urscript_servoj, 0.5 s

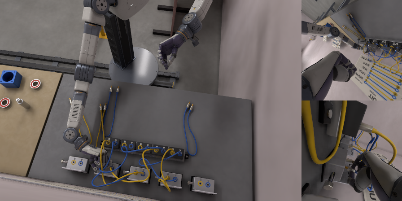R joints 31 48 30 32 100 -57 -161, 594 -760 78, 79 -53 -31, 59 79 18, 0, tips 17 36 105, 18 58 108, 7 45 63, -10 43 56, -22 42 51. L joints 102 10 -99 86 -22 18 5, 539 -250 332, 54 -84 4, 72 48 50, 0, tips 14 -46 122, 22 -51 126, 4 -49 125, -13 -51 122, -28 -53 109. Torso joints 708. Base. Camera 838 -680 1184, -26 28 -92, 75 67 -1
servoj([0.5385, 0.8350, 0.5281, 0.5653, 1.7533, -0.9917, -2.8106]) # right
rq_move(254) # right
set_thumb([0.017, 0.036, 0.105]) # right
set_index([0.018, 0.058, 0.108]) # right
set_middle([0.007, 0.045, 0.063]) # right
set_ring([-0.010, 0.043, 0.056]) # right
set_little([-0.022, 0.042, 0.051]) # right
servoj([1.7718, 0.1709, -1.7317, 1.5082, -0.3876, 0.3103, 0.0850]) # left
rq_move(255) # left
set_thumb([0.014, -0.046, 0.122]) # left
set_index([0.022, -0.051, 0.126]) # left
set_middle([0.004, -0.049, 0.125]) # left
set_ring([-0.013, -0.051, 0.122]) # left
set_little([-0.028, -0.053, 0.109]) # left
set_torso([0.708])
set_base([0.000, 0.000, 0.0000])

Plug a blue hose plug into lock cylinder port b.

servoj([0.5045, 0.8534, 0.4592, 0.6426, 1.6787, -0.9544, -2.6856]) # right
rq_move(255) # right
set_thumb([0.020, 0.056, 0.093]) # right
set_index([0.022, 0.038, 0.095]) # right
set_little([-0.021, 0.041, 0.051]) # right
servoj([1.7720, 0.1699, -1.7319, 1.5072, -0.3875, 0.3104, 0.0853]) # left
rq_move(254) # left
set_thumb([0.019, -0.068, 0.111]) # left
set_index([0.019, -0.035, 0.119]) # left
set_middle([0.005, -0.044, 0.122]) # left
set_ring([-0.013, -0.052, 0.122]) # left
set_little([-0.027, -0.053, 0.109]) # left
